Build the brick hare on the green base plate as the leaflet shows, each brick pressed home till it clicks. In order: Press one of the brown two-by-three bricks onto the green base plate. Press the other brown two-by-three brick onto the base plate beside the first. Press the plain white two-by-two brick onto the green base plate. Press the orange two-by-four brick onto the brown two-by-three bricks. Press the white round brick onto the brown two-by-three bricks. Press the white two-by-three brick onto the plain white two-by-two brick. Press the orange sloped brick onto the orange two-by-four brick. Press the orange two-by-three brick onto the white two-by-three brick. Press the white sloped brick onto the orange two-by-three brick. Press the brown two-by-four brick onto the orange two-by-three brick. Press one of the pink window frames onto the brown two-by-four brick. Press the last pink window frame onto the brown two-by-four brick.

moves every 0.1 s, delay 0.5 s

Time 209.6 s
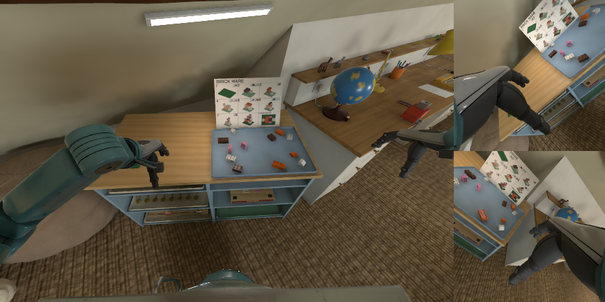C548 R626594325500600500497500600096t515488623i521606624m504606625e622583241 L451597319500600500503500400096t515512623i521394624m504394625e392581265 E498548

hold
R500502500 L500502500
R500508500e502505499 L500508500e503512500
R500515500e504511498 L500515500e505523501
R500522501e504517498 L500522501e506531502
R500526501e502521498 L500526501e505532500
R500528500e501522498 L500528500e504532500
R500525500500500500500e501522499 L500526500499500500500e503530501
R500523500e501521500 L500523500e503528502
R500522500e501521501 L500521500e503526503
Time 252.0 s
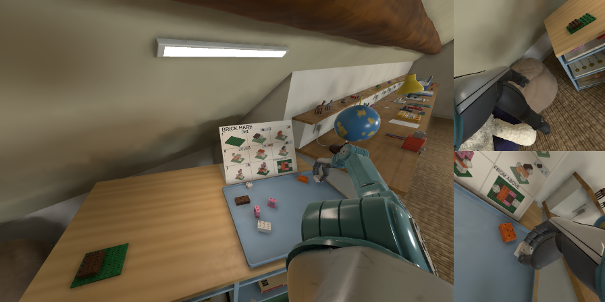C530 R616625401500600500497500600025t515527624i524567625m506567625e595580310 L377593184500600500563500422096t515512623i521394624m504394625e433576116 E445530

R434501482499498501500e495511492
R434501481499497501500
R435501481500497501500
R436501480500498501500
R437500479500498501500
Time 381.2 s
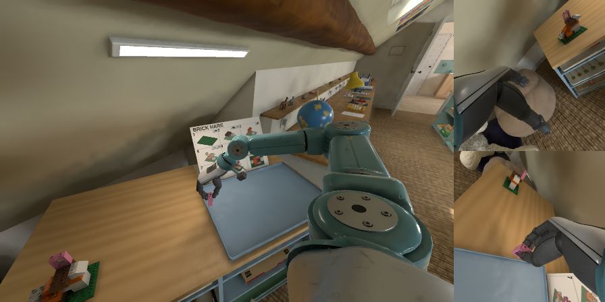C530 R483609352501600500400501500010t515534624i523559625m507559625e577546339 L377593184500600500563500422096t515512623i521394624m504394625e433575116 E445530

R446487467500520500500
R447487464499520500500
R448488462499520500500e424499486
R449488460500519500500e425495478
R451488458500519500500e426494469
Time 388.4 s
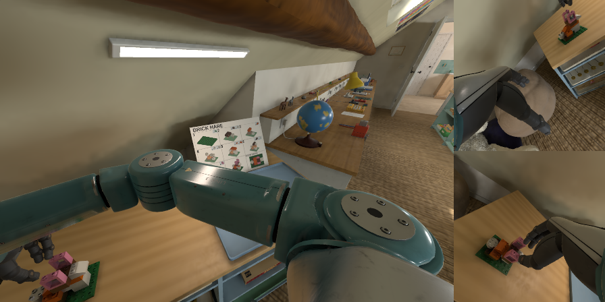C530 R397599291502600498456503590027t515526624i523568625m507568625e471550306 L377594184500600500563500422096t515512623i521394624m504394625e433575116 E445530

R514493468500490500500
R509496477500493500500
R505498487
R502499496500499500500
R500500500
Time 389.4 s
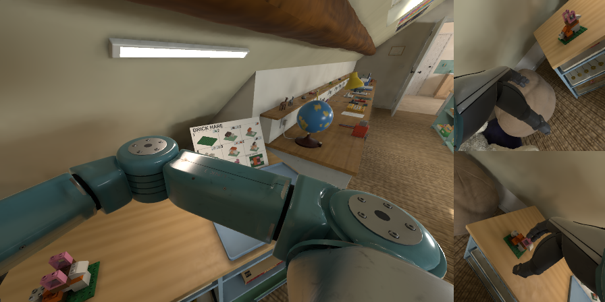C530 R409588264500600500432500574069t515504624i523589625m507589625e469541304 L377594184500600500563500422096t515512623i521394624m504394625e433575116 E445530

hold
hold
hold
hold
hold
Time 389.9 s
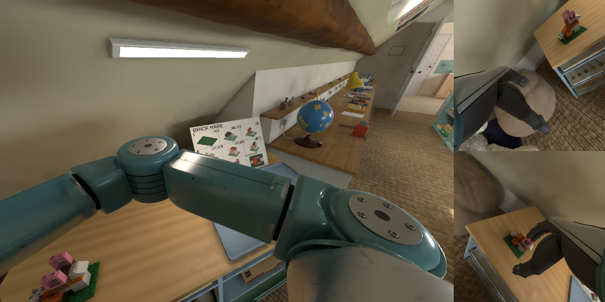C530 R409588264500600500432500574069t515504624i523589625m507589625e469541304 L377594184500600500563500422096t515512623i521394624m504394625e433576116 E445530

hold
hold
hold
hold
hold
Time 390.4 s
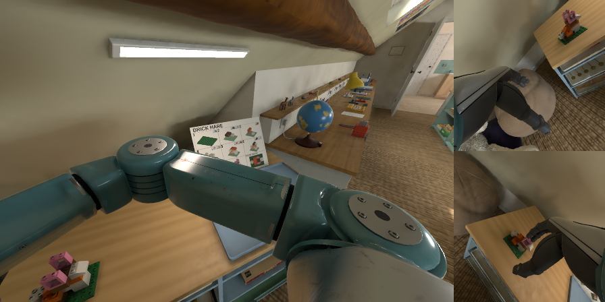C530 R409588264500600500432500574069t515504624i523589625m507589625e469541304 L377594184500600500563500422096t515512623i521394624m504394625e433576116 E445530

done
